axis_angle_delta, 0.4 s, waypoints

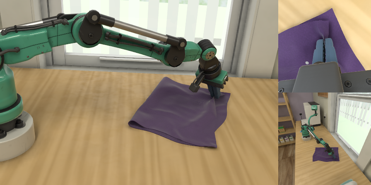R 538 -188 22, 53 6 -85, 14 -99 2, 2. Camera -195 -615 420, 63 63 -44, 72 -69 4

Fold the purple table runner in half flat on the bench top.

position: 0.0 0.0 0.0; gripper: 3.2
